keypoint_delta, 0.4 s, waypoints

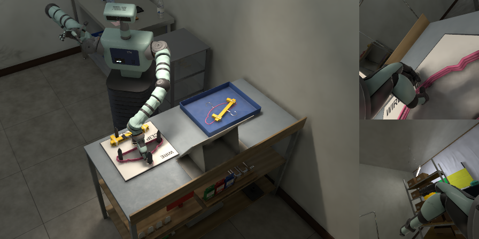R -555 938 1568, 48 6 -88, -74 -51 -44, 81, tips 13 -10 103, 18 89 104, 3 90 105. L -182 1503 1235, 5 100 -2, -51 4 86, 7, tips 15 -25 91, 16 -54 92, 6 -36 59. Base. Camera 2349, 1 69 72, 100 -2 0

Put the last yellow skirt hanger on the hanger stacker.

R500500500 L500383501497501503502501495t499500499i500500500m500500503 B500500500
